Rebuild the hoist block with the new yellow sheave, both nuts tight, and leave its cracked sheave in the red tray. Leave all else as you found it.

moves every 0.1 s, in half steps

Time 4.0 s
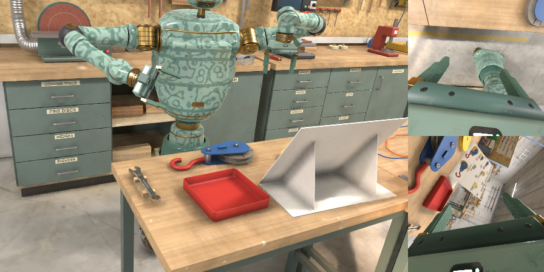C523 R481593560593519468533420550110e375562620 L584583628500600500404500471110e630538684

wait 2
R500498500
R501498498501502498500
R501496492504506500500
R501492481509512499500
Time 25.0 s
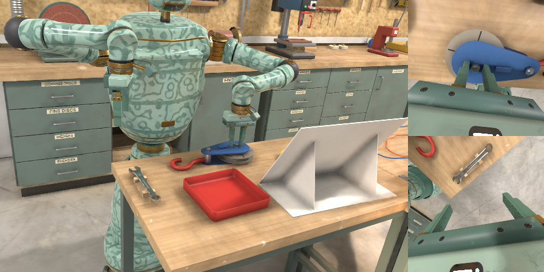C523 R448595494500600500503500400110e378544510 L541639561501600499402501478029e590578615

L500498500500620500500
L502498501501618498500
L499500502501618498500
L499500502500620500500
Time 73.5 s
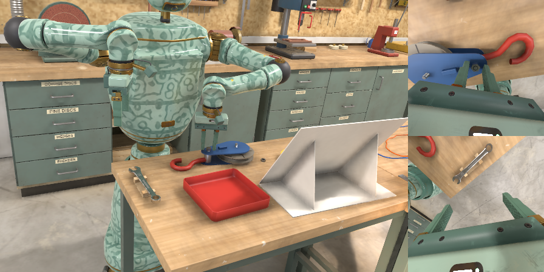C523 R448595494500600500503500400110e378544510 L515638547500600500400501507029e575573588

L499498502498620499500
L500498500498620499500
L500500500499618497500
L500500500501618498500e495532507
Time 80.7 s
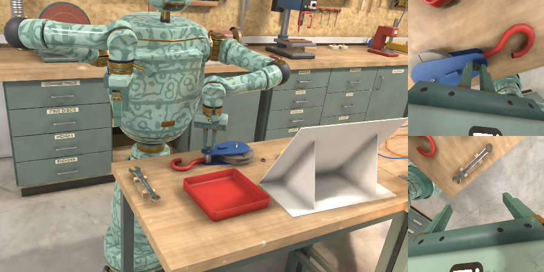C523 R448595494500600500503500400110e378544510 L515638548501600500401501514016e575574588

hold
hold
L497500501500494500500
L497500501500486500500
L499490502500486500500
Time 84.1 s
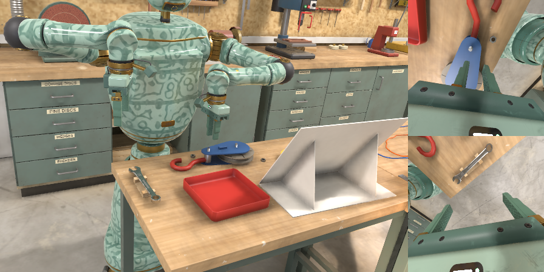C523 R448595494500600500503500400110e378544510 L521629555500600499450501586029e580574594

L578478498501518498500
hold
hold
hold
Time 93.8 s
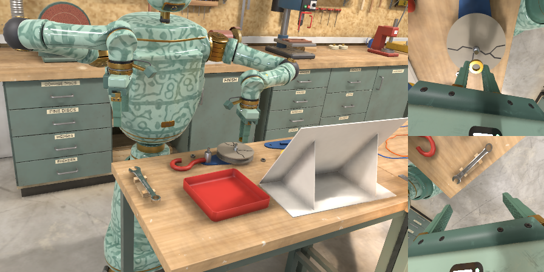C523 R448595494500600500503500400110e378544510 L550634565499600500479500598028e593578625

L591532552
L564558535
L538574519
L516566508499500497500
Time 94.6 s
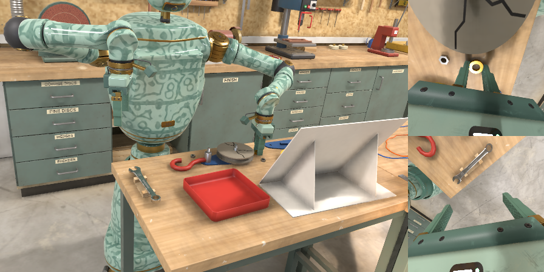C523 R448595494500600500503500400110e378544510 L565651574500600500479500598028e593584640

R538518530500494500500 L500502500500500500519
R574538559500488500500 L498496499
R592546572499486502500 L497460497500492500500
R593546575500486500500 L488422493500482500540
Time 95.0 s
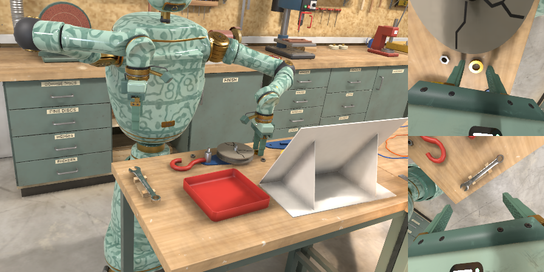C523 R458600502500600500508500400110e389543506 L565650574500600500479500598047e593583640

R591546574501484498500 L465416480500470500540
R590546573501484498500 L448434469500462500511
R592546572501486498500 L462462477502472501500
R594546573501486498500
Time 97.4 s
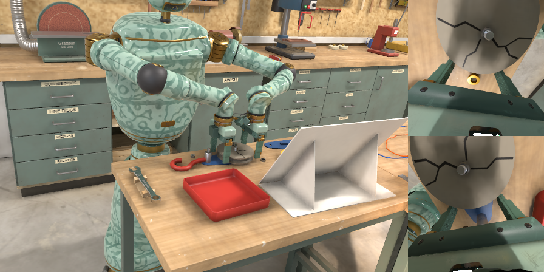C523 R526650555500600500544500410088e467571520 L556649568499600501456499590088e592585631

R512500507 L487498495
R512498507 L485498494
R512498507
hold
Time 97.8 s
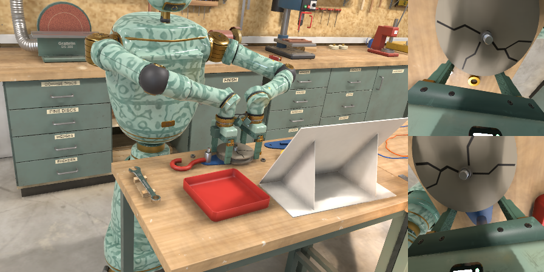C523 R527650555499600500546500411089e468571521 L555649568501600501457500590088e592585630

hold
R510474506 L484476496
R510450506 L484452496
R510434508 L484436496
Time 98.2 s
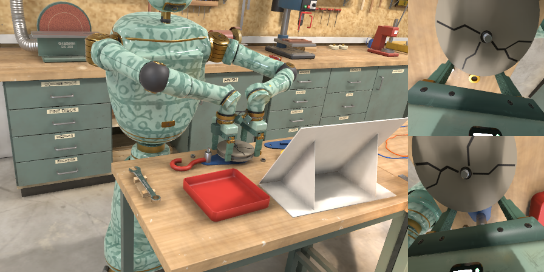C523 R527646555499600499546500411089e468568520 L556645568501600501457500590088e592583629

R509432505 L483434493
R503432493501502496500 L477436482499494504500
R494440476501498496500 L467442468499492504500
R482460452503496497500 L454462446499490504500
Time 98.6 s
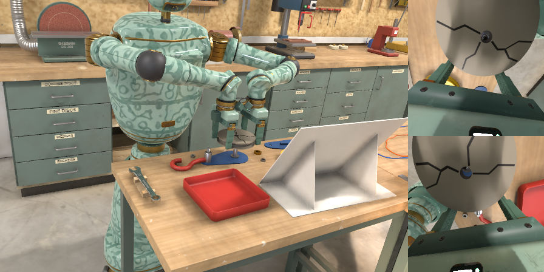C523 R525633552499600499547499412089e465560517 L554632565501600501455500590088e593576626

R473482432503494497500 L445482427499486504500
R469492419503492499500 L443494416499484504500
R472494416503492499500 L444496412497484503500
R479494417503492499500 L453494411497486503500
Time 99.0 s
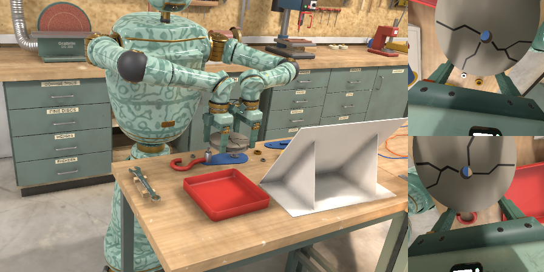C523 R518632534499600499554499416089e453560509 L545631550501600502448499586089e588575608

R485494417503494497500 L460494409497486503500
R493494414503494497500 L468496406497488503500
R500494412503494497500 L476496403495488502500
R505494414503496499500 L482496403495488502500
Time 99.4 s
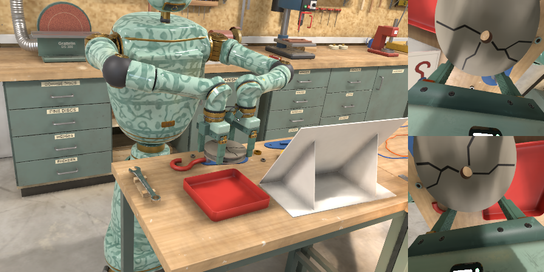C523 R514632516499600499559500419089e444563505 L540631534500600502443498582089e578575593

R509492416501496498500 L486496402496488500500
R510492414501496496500 L486494402496488500500
R510494414502494494500 L487494401496488500500
R510494414502494494500 L487496401496488500500
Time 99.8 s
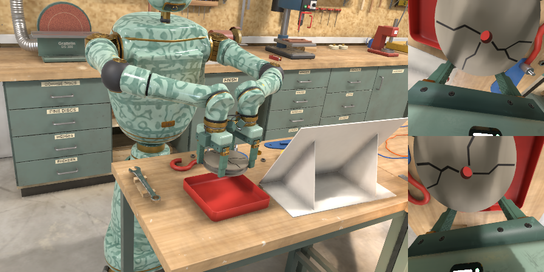C523 R514632493499600499564500423090e444566505 L539631512500600502438499579089e565575579

R509494422501494496500 L489496408496488500500
R508492456 L489496440
R509494493
hold
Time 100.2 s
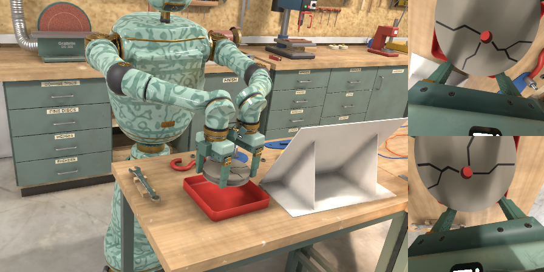C523 R514632480499600499565500424090e447568506 L538631500500600502436499577089e553575571

R509494514 L493494495
hold
R508500512 L491500495
R511520515 L493522497
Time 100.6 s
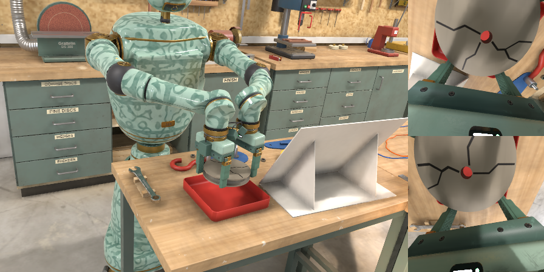C523 R514632480499600498565499424090e447568506 L538631500500600501436499576089e553575571

R515544517 L496546499
R513554516 L494556498
R511554515 L493554497
R509546514e513522510 L491548496
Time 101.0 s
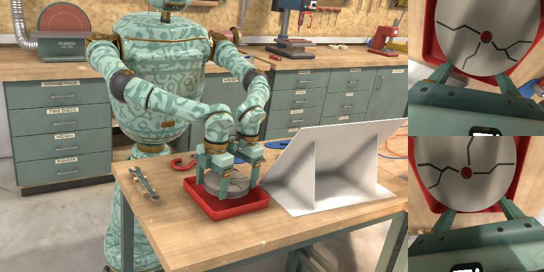C523 R515643481499600498565500424090e449575508 L539642501500600501435499576089e552581572

R509540514 L491542496
R510532513 L491534496
R510524513 L489526496
R508510512 L490512494
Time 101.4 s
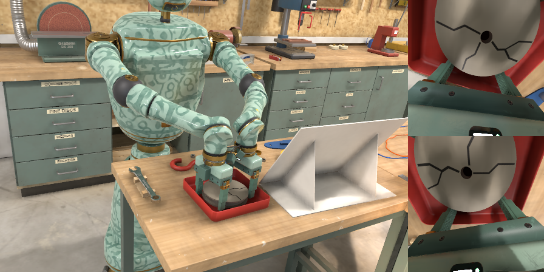C523 R515651481499600498566500425090e451579509 L539649501500600501435499576089e549585572

hold
R510500513
hold
R509500510 L491502496
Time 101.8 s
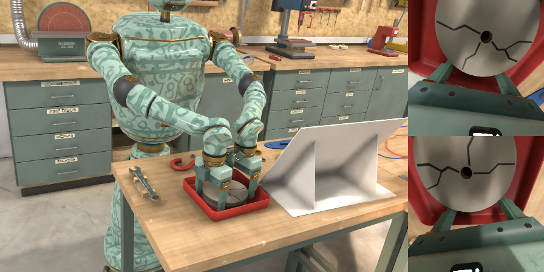C523 R515651481499600499565500424090e451579510 L539650501500600501435499576089e549585572

R501500503 L497502501
R493500495501500496510 L502502505497498501510
R491500495501500498500
L503502503
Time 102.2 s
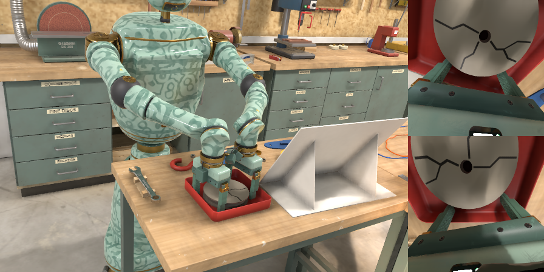C523 R514652481500600500566500425100e449579509 L539650501500600500435500576099e551585573

hold
R500492500 L501496503
R500466500 L502468501
R497436503500502500500 L500434504500498500500
R483416517500514500500 L501414526500492500500
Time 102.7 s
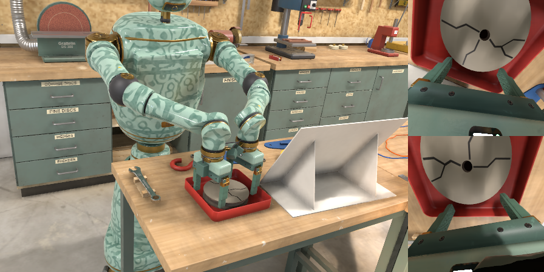C523 R514647480500600500565500424100e448576507 L540646501500600500434500576099e553582573

R467414535500526500500e445438470 L501416558502484501500
R443432559502540501500 L506438595502478501500
R421458581502550501500 L506462622501476503500
R410476594504552501500 L506478635501474503500
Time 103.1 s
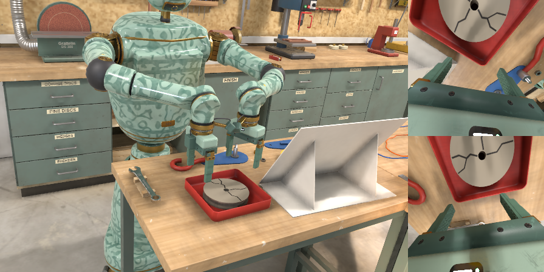C523 R503631491501600499543498410100e432564501 L541631519500600499424501565099e572576586

R409484596504552501489 L505484637504474501489
R407486595503552503500 L504486639504474501500
R413488591503548503500 L503486630504476501500
R445492560504530501500 L502492584504484501500
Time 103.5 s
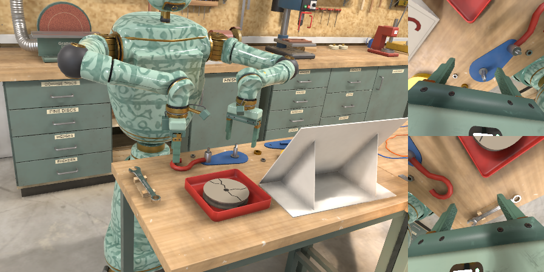C523 R487628508501600499512499401089e415556499 L542628543500600498415501552088e587572605

R478498524504512501500 L500498532
hold
hold
hold
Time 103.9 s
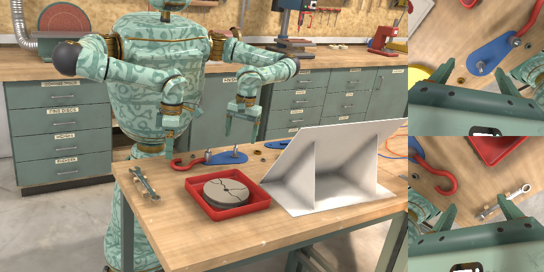C523 R482628513500600500502500400089e413555499 L542628550499600500412500548088e588571608

hold
hold
hold
B500503503
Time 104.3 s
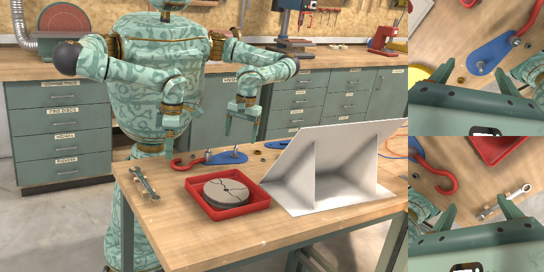C523 R482627513500600500502500400089e413555499 L542627550499600500412499548088e588571608

B501513512
B501527525
B500539537
B499548545
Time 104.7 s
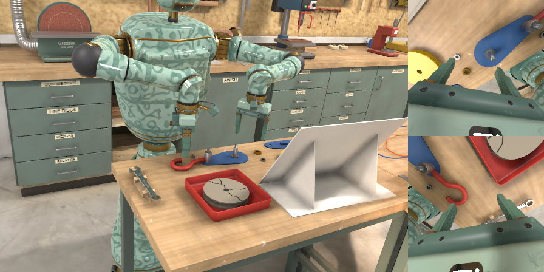C523 R498628520500600501509501400089e430555502 L556628561500600500409500542088e597571622

L500498504 B499553550
B499554550
B500551547
B500543540
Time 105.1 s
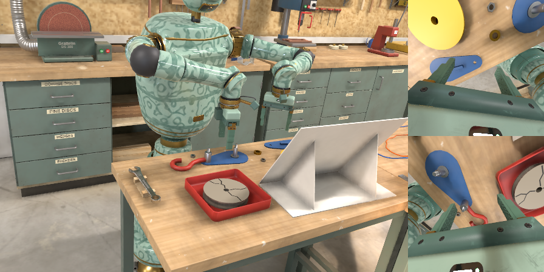C523 R531627541500600500523500403089e467555512 L583628589499600500404499529088e615571654

B500531529
B500517516
hold
hold
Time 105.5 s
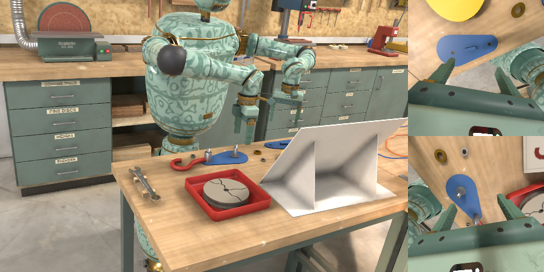C523 R543627549500600500529500404089e480555517 L591627601499600499403499523088e620571668

hold
hold
hold
hold
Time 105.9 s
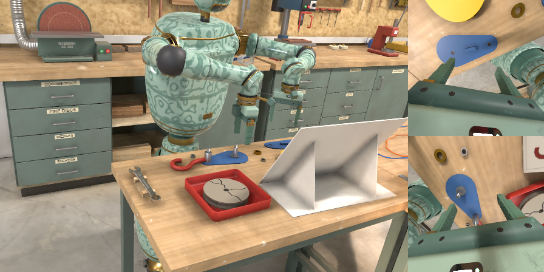C523 R543627549500600500529500404089e480555517 L591627601499600500403499523088e620571668

R506500500 L502500494500504500500
R542504503500494500500 L524504471500522500500
R581508506500486500500 L548510443500542500500
R603512506500482500500 L559514426500552500500
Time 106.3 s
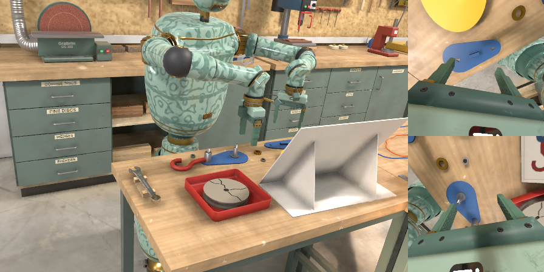C523 R549628549500600501531501405089e488557519 L594628596499600500406499533088e619573664

R607512507500482500500 L560514422499554497500
R604512508499482497500 L559516426499554497500
R604514508499482497500 L558520428499554497500
R600524509499484497500 L558526428496554499500
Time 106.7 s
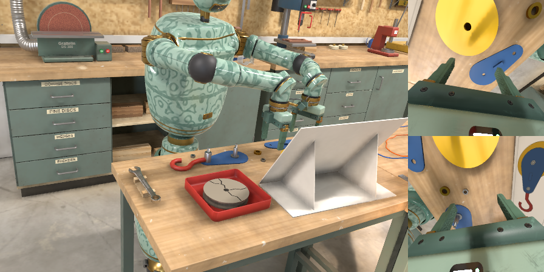C523 R573632551499600501545501411089e506562529 L608632578499600501429498570088e614578651

R591532508499484497500 L554530433497552497500
R556524505 L533522459499534497500
R520510503499496497500
hold
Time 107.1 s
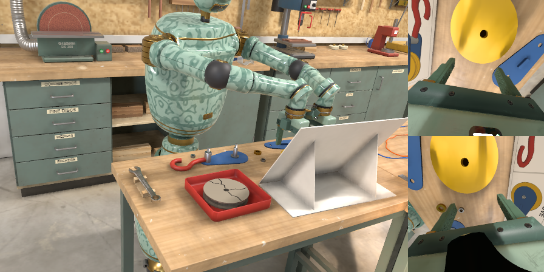C523 R586637552499600500551501414089e516568538 L616636569499600501449499586088e609582642

hold
L500500500
hold
R500496500
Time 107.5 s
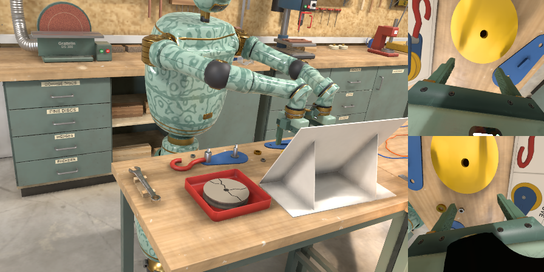C523 R586637552500600500552500414089e516568538 L616636569500600501448499586088e609582642

hold
R502498501
hold
hold
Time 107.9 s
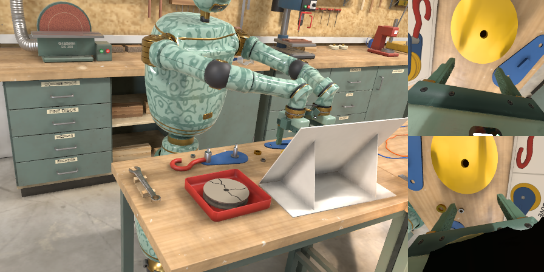C523 R586636552500600500552500414089e516567538 L616636569500600500448500586088e609582642

hold
R501526509 L504522506
R502554516 L508544512
R503560514 L506550511
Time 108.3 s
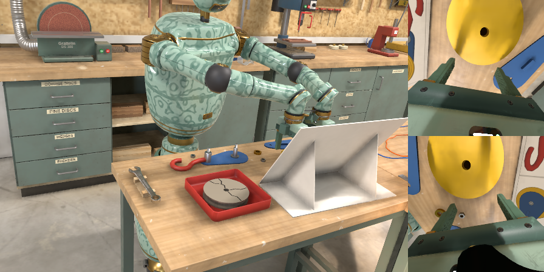C523 R587644554500600500552500414089e517571539 L617642571500600501448499586088e609584643

R502546507 L502542505
R499540502 L499536502
R499538502 L496534499
R505524504 L495522496
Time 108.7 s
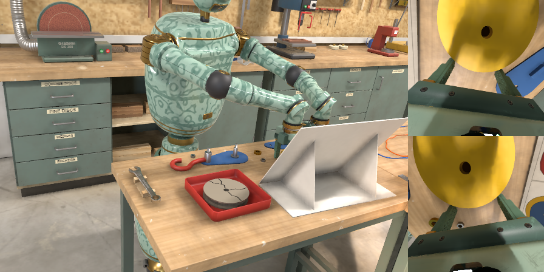C523 R587652554499600500552501414089e518577541 L617650571500600501448499586088e607589643

R510510506 L490508494
R512500507 L487498495
R510498508 L487498495
L488498493
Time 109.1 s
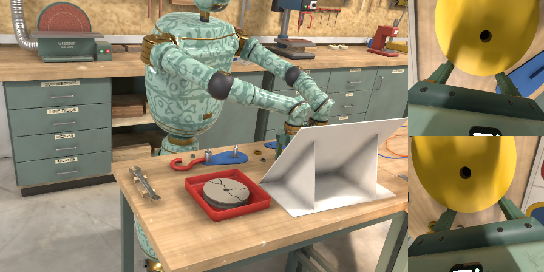C523 R588653555499600499552500415089e520578544 L616651570501600501449499586088e607589642

R507498509
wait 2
R507476509 L488478493
R507456509 L488456493
R507442509 L486442492
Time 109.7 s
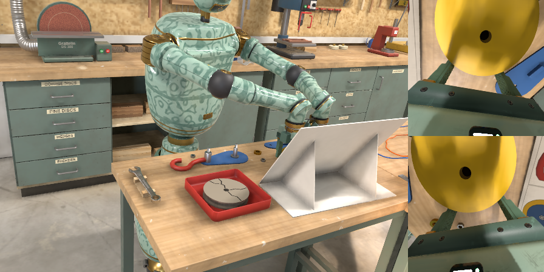C523 R589649554499600499552500415089e520576543 L616647570501600501449499586088e608587642

R505440510e500460494 L485440494
R505434510 L486436492
R502430511 L483434493
R482442514503496497500 L458444503497492503500
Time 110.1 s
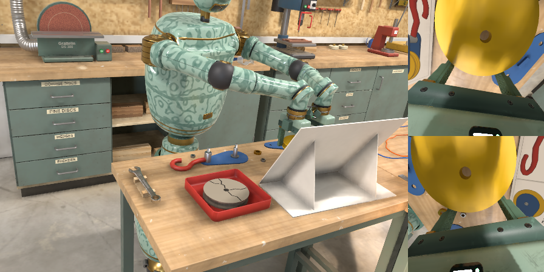C523 R588637554499600499552500415089e519568541 L615635570501600501449500586088e610581643

R456460519503488497500 L430460514497484503500
R437478523503484499500 L408478520499480504500
R430490525502482501500 L401490522499478504500
R428496526503480499500 L399494523499478504500
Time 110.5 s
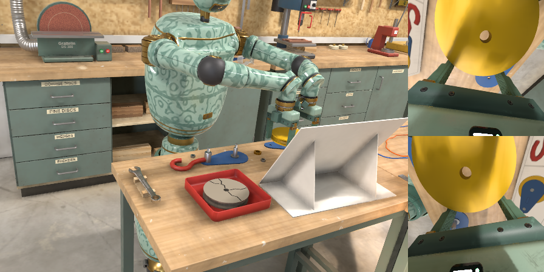C523 R576632556500600498562499421090e510564532 L601630575501600501440500580089e613578647

R427496528504480500500 L398494525499478504500
R425496527504480501500 L396494524499476504500
R425496527504480501500 L396494524499476504500
R427496528504480500500 L399494523499478504500
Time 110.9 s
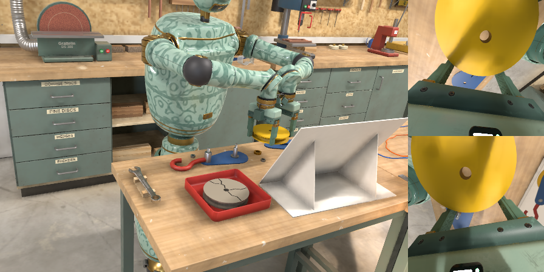C523 R560632559500600499573499431090e499563524 L582630582501600501428500570089e613576647

R426496529504480500500 L399494523499478504500
R426498529502480501500 L400494521497478503500
R432498527502480501500 L407494520497478503500
R457498522504488501500 L438494510
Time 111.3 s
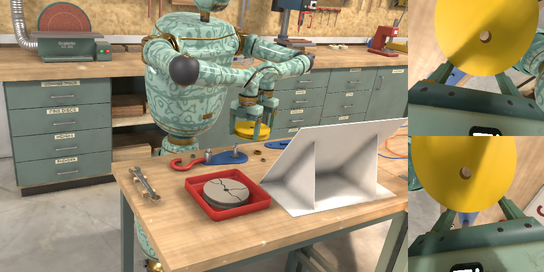C523 R546632562501600498581498441090e489562519 L565630587501600501420500560089e611572641

R485498518 L472494500497492503500
Le497508497
hold
hold
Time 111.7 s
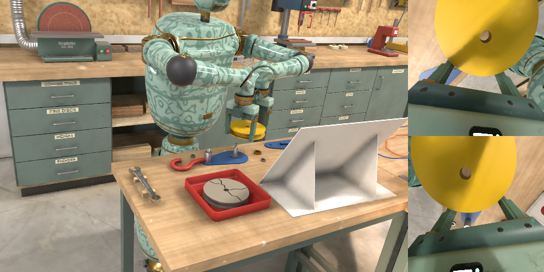C523 R543632563500600499583499444090e488562519 L560630589501600501418500557089e610573641

R488500493 L481498471
R476506474 L469502454
R469510464 L460506444497498501500
R469510464 L460506444
